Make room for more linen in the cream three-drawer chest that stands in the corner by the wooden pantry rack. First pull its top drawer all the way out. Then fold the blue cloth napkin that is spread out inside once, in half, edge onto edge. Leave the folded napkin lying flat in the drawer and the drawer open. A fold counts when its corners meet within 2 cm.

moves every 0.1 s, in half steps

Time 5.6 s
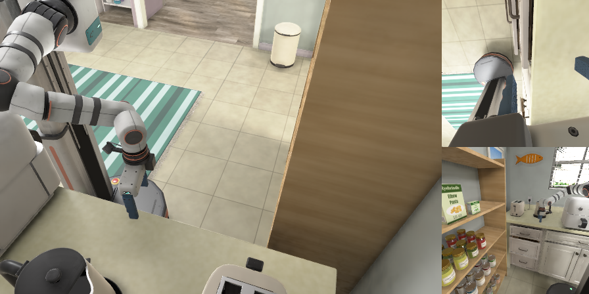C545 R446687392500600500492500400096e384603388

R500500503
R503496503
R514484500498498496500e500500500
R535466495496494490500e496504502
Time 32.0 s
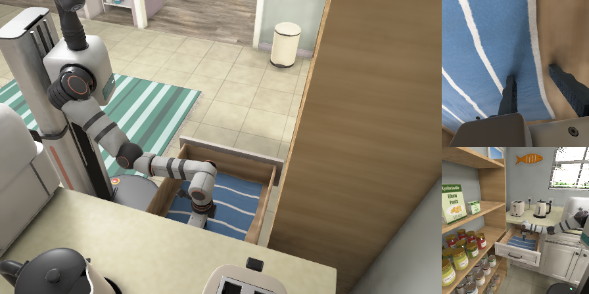C545 R487746396500600502470502405056e427693428

R499504501
R500506503
hold
R499506501
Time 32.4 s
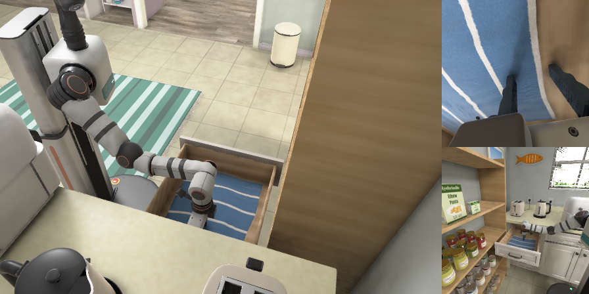C545 R487746396501600502470502405056e428693429

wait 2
R499506501500500500489
hold
R499506501500500500478
hold
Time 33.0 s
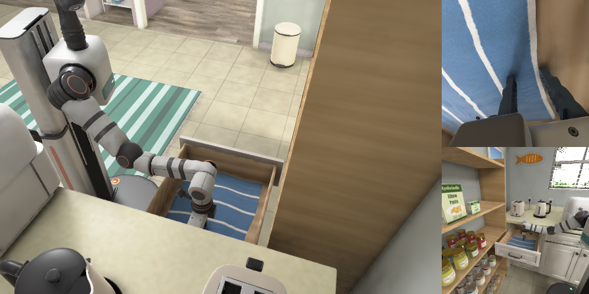C545 R487746396501600502469502405033e428693429

R499506501499500501489
hold
R497506500499500501489
hold
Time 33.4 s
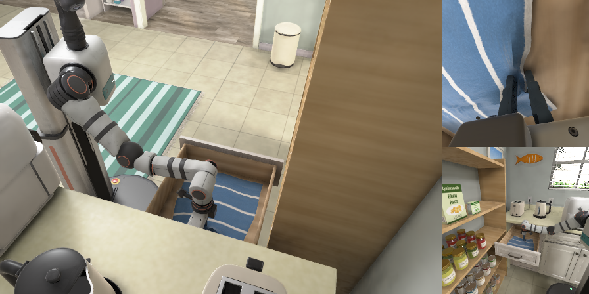C545 R487746396500600501469501405010e428693429

R499506501500500500490
hold
R497506500499500501500
hold
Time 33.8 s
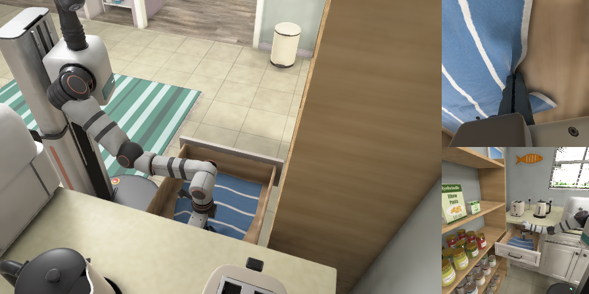C545 R487746396500600500470500405002e428693429

hold
hold
R499500501493500502500
R497498500486498506500
R496494499479498508500
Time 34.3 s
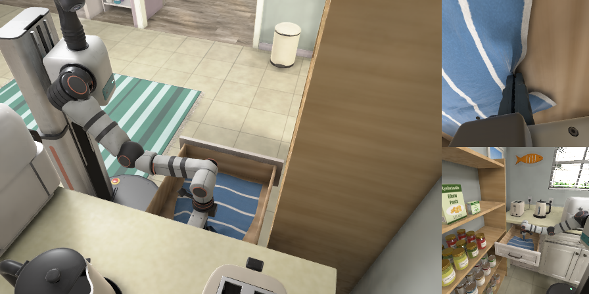C545 R487745396498600495470495405002e428693431

R496490499472500509500
R494490497468500511500
R496492496465500511500
R497494497465500511500
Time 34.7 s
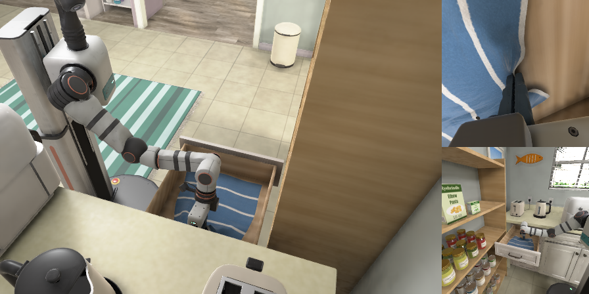C545 R486744395491596472472471409002e430695437

R497494497466500512500
R497494497466500512500
R497494497465500511500
R497494497468500511500
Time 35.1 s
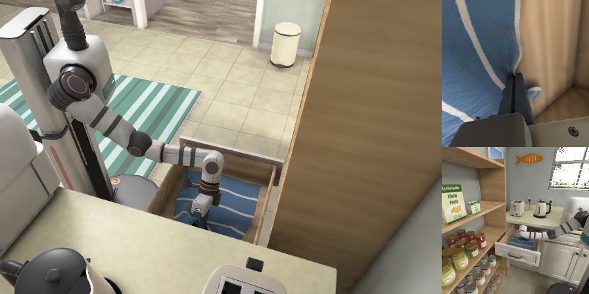C545 R486742394484584448475446420002e432695444

R497494497472500509500
R497494497477500506500
R499496501485498505500
R499498501492498503500
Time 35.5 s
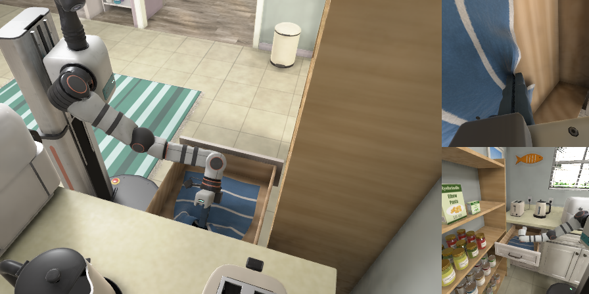C545 R486741393480573435479431430002e434693448

R499498501
hold
hold
R500490514497502500500
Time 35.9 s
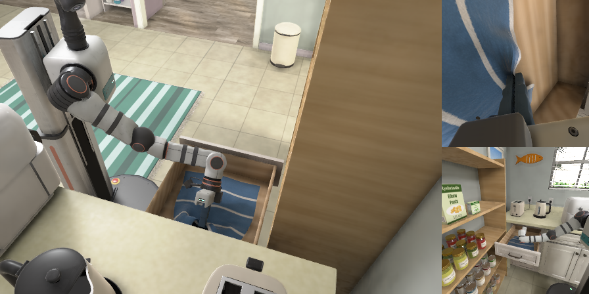C545 R486741394479572434479430431002e434693448

R505482527494502500500
R511476538493502502500
R514474546493502502500
R514478552
